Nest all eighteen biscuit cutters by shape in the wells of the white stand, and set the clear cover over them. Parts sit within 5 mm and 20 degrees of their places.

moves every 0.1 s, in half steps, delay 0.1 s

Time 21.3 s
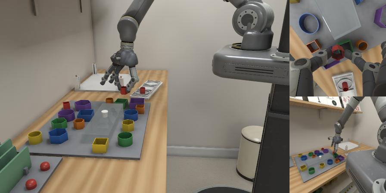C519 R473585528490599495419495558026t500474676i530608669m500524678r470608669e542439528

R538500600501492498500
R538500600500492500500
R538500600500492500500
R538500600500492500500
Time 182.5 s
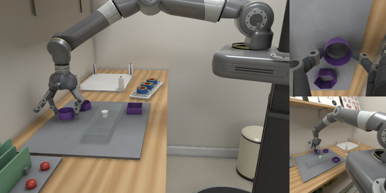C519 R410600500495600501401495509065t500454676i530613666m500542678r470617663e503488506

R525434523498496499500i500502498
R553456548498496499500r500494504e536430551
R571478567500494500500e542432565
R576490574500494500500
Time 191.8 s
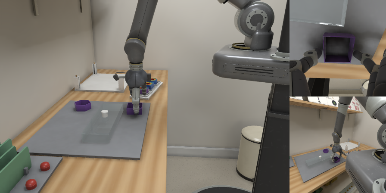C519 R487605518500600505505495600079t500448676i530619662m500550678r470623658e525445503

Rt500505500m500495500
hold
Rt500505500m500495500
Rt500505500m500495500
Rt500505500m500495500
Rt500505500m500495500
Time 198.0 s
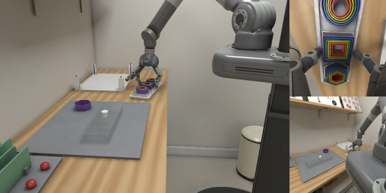C519 R502603602494600500406495534079t500448676i530624658m500550678r470618663e560461564

R499452497r500505496
R496430495500502500500r500505496
R479428482500504500500
R456444460498506499500
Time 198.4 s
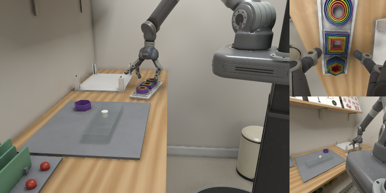C519 R500590601494600500407494535079t500448676i530624658m500550678r470623659e563453559

R436468440498506499500r500502498
R424486430501506498500
R421498426501506498500
R420500428500506500500r500503497
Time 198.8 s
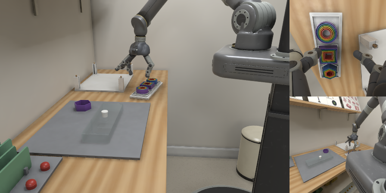C519 R485585586495600501408495540079t500448676i530624657m500550678r470622659e553450551

R420500428500504500500
R420500428500504500500
R420500428500506500500e451512469
R420500428502506501500e451516469
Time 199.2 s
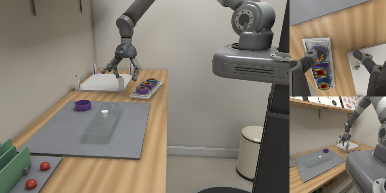C519 R467586570495600501410495544079t500448676i530624657m500550678r470622659e541452544

R422500429502506501500
R421500426502506501500
R420500428500504500500
R420500428500504500500
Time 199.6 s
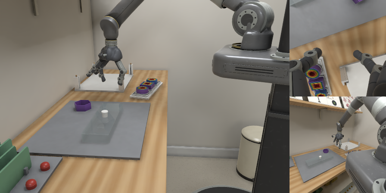C519 R450586554496600502412495547079t500448676i530624657m500550678r470622659e530457535

R420500428502506501500
R421498426502506501500
R421500426502506501500
R422504429502506501500
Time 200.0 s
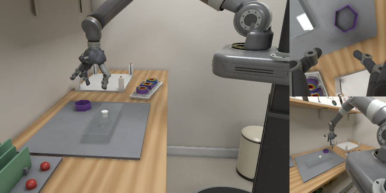C519 R432586538496600503415495552079t500448676i530624657m500550678r470622659e518464525

R433518441
R456542460499504502500
R479552482499504502500
R492544495
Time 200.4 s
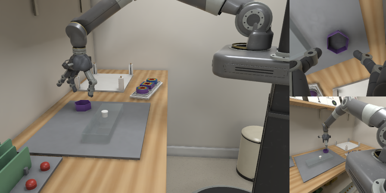C519 R422593529496600503416496555079t500448676i530624657m500550678r470622659e510476519

R498526499
R500510500
hold
R502500501500502500500
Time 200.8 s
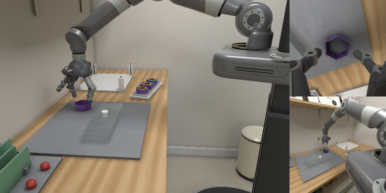C519 R421597529496600503416495555079t500448676i530624657m500550678r470622659e509478519

hold
hold
R502510501
R502524501
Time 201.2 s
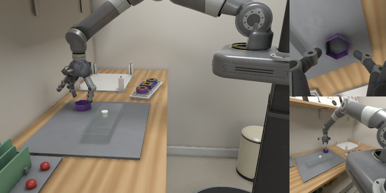C519 R422597529496600503417495555079t500448676i530624657m500550678r470622659e509478518

R500532500
R500530500
R500524500e499516509
R500518500
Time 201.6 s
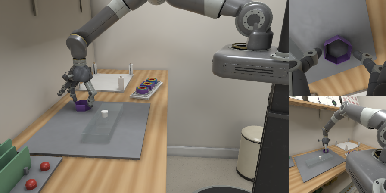C519 R422604529496600503417495555079t500448676i530624657m500550678r470622659e508482519

R500510500
hold
hold
hold
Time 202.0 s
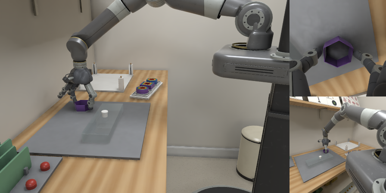C519 R422605529496600503417495555079t500448676i530624657m500550678r470622659e508483520

Rt500504500m500496500r500502498
Rt500505500m500495500
Rm500495500
Rt500505500m500495500
Rt500505500m500495500
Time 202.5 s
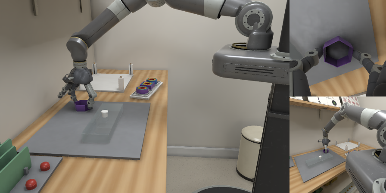C519 R422605529496600503417495555071t500452676i530624657m500546678r470621660e508483520

Rt500505500m500495500
Rt500501500m500498500
Rt500503499i500497502m500495499r500500499
R502496501i500495504r500498502
R502480501t500504499i500494505m500494499r500497503
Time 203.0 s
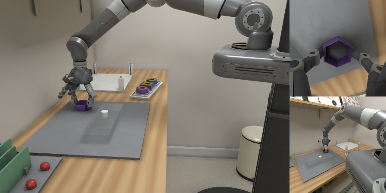C519 R422605529496600503417495555066t500454676i530621660m500543678r470618662e508483520

R500460500i500492506r500498501
R503436502i500492506r500498501
R512424508500498500500i500493505r500498502
R539430527500496500500i500494504r500494504
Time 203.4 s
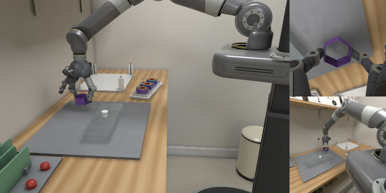C519 R423593530495600503416494555066t500454676i530613666m500543678r470616664e511474520

R568450546500494500500
R586472559500494500500i500497502r500497502
R591488562499496497500i500498501r500497502
R590498564499496497500
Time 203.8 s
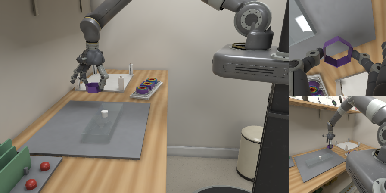C519 R440585541495600503414494551066t500454676i530609669m500543678r470611668e523459527

R589500566499494497500
R589500569498494499500
R586500569498496499500e555474544
R583500571499496497500e554480542
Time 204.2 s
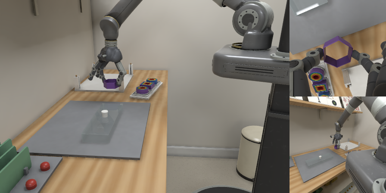C519 R459585556495600502412494548066t500454676i530608669m500543678r470609669e535451536

R580500575501494498500e554484539
R579500577501494498500
R577498580498494499500
R573500582498496499500
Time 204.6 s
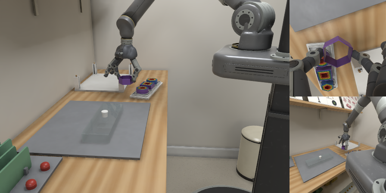C519 R477585573495600502410494543066t500454676i530608669m500543678r470609669e547448545

R570502584501496498500
R566500587501494498500
R565500588
R562500592500496500500
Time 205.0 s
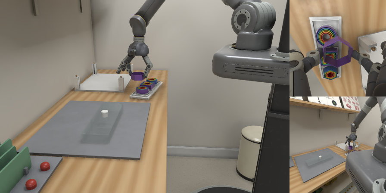C519 R492585592495600502409495540066t500454676i530608669m500543678r470609669e557449553

R559500594500494500500
R557502593500494500500
R554508591500496500500e540530542
R545518578501496498500
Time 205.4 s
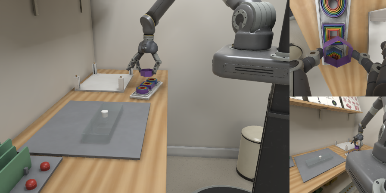C519 R504586612495600502407495536066t500454676i530608669m500543678r470609669e566454562

R534528562501496498500
R518532535
R508530514502498501500
R503518502
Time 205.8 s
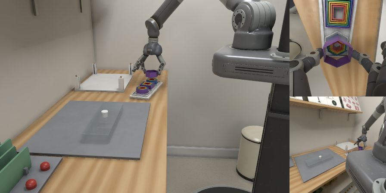C519 R509593622495600501406495534066t500454676i530608669m500543678r470609669e568461567

hold
hold
hold
R498506499
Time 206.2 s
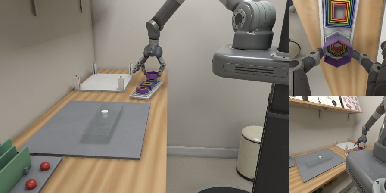C519 R509593622495600502406495534066t500454676i530608669m500543678r470609669e568461567

R498512499
R498518499
R498520499499500502500
R500524500
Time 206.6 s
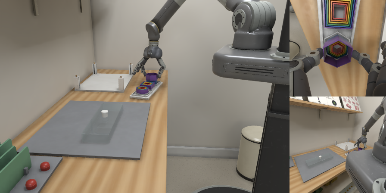C519 R509597621495600502406495534066t500454676i530608669m500543678r470609669e567463568

R500526500
R500524500
R500522500
R500518500
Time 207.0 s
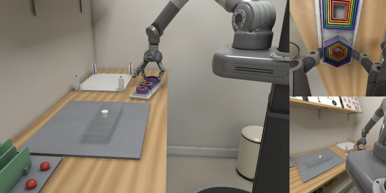C519 R509602621495600501406494534066t500454676i530608669m500543678r470609669e566467570

R500512500
hold
R501500498
hold
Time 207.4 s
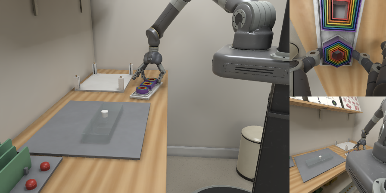C519 R509604621495600501406494534066t500454676i530608669m500543678r470609669e566468570

hold
Rt500503500m500496500
Rt500501500m500499500
Rt500499500m500501500
Rt500498500m500502500
Rt500496500m500503500
Rt500495500m500504500
Rt500495500i500508495m500505500r500508495
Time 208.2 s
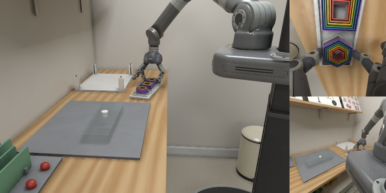C519 R509604621495600501406494534071t500452676i530608669m500546678r470609669e566468570

Ri500512492r500512491
Ri500513491m500502500r500512491
Ri500509493r500505496
R500496500i500506495r500508493
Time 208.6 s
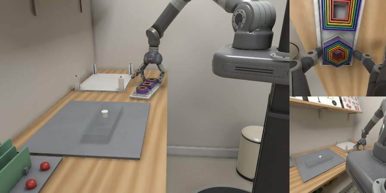C519 R509604621494600501406494534079t500448676i530620661m500550678r470618663e566468570

R500482500r500505496
R499462497i500502498
R497442482
R493434462r500501499
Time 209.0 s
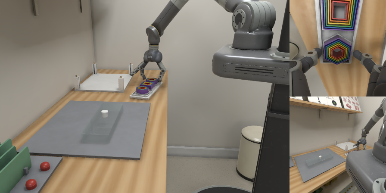C519 R509598621494600502406494534079t500448676i530624658m500550678r470624658e567462567

R488448433i500502498
R482468408i500503497
R479486394499502497500e486454458
R479496392e481462459
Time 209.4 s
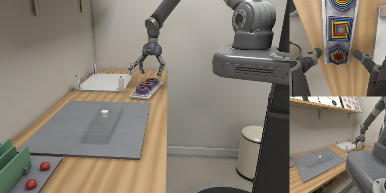C519 R507589608494600502406494534079t500448676i530622659m500550678r470624657e567452560

R479500392
R476500392
R475500394
R472500395
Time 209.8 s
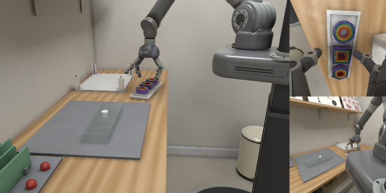C519 R501588581495600502406495535079t500448676i530622659m500550678r470625657e560442548

R469500395
R468500394
R464500396
R463500398
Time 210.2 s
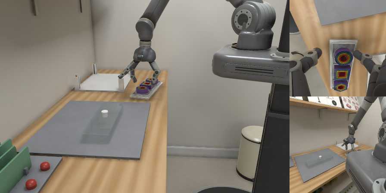C519 R495588560495600502406495535079t500448676i530622659m500550678r470625657e553439540

R460500399
R456500398
R455500400500502500500e463502458
R451500402e463504458
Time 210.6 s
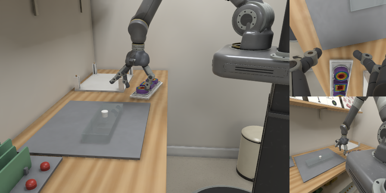C519 R485588535495600502406495535079t500448676i530622659m500550678r470625657e543437526

R450500404e461508454
R448500403e462510452
R444498405e462514452
R443500407
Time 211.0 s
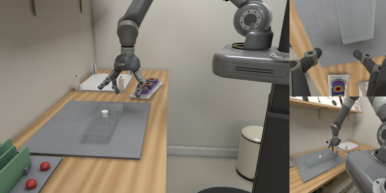C519 R473588514496600502407495536079t500448676i530622659m500550678r470625657e534440515

R442500409
R441500410
R449500420
R458500435
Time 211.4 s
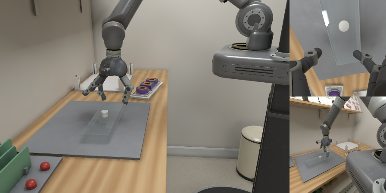C519 R462588496496600502407495536079t500448676i530622659m500550678r470625657e527443507

R470502457
R481506474
hold
hold
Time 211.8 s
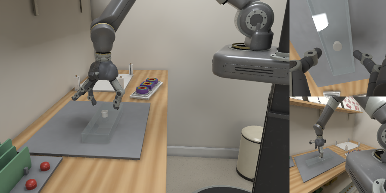C519 R455589485496600502407495535079t500448676i530622659m500550678r470625657e522447501

hold
R500500500
R498502499498502499500t500504500i500503497m500496500
R500512500t500512500m500488500
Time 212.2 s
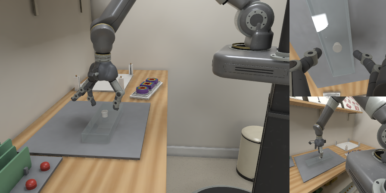C519 R455589485496600502407495536079t500448676i530622659m500550678r470625657e522447501

R502522501t500512500m500488500
R502528501t500512500i500503497m500488500
R500530500t500512500m500488500
R500526500t500501500m500499500
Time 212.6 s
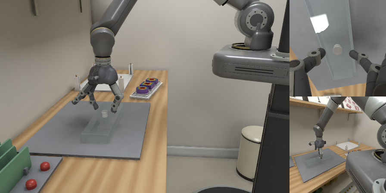C519 R455594485496600502407496536054t500460676i530621660m500537678r470625657e520451501

R500518500t500504499i500501499m500494499r500497503
R500510500t500503500i500504497m500497500r500500499
Rt500505500m500495500
Rt500504500r500501499
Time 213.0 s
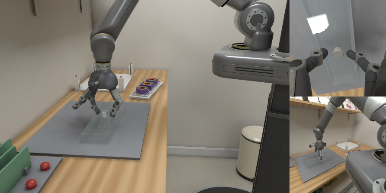C519 R455598485496600501407496536043t500465676i530622660m500531678r470623659e518452501

Rt500501500
Rt500503500m500497500
Rt500505500m500495500
hold
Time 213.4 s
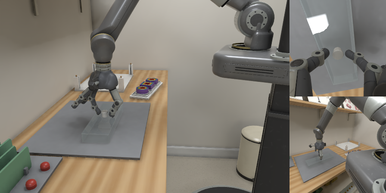C519 R455598485496600501407496536037t500468676i530625657m500528678r470622659e518452501

Rt500505500m500495500
Rt500504500m500495500
Rt500504500m500495500
Rt500504500m500501500
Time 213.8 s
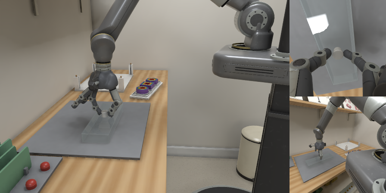C519 R455598485496600502407496536027t500473676i530625657m500523678r470623659e518452501

Rt500499500m500499500
Rt500502499i500499501m500494498r500501499
Rt500505498i500494505m500489496r500498502
R500496500t500507498i500493506m500487496r500493505
R500480500t500507498i500493506r500491507
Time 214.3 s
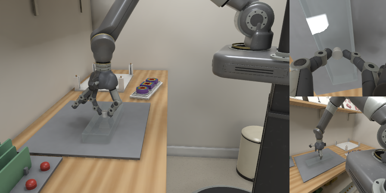C519 R455598485496600502407496536023t500474675i530620661m500521678r470619662e518452501

R501460503i500492506r500491507
R506440516t500508498i500492506r500496503
R515430533500502500500i500492506r500498501
R525444561500506500500i500492505
